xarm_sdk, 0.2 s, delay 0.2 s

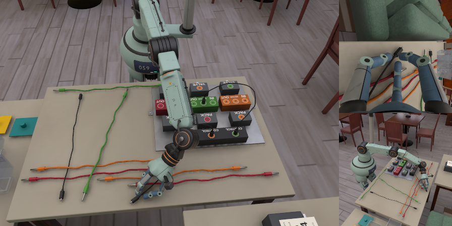R 770 41 22, 48 -59 -65, -46 -80 39, 16, tips 0 -18 147, 15 8 146, -6 11 144. Base. Camera 1131 138 884, -65 -1 -76, -3 100 1
arm.set_servo_cartesian([770.3, 40.7, 22.3, 149.0, -41.0, -8.4])
arm.set_gripper_position(94)
arm.move_thumb(0.0, -17.7, 146.6)
arm.move_index(15.4, 8.4, 146.3)
arm.move_middle(-6.0, 10.8, 143.9)
base.move(0.0, 0.0, 0.0)

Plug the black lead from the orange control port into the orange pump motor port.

arm.set_servo_cartesian([772.6, 40.2, 18.1, 149.2, -41.3, -8.4])
arm.set_gripper_position(54)
arm.move_thumb(0.0, -12.7, 146.6)
arm.move_index(11.4, 6.4, 146.3)
arm.move_middle(-10.4, 5.5, 146.8)
base.move(0.0, 0.1, 0.0)
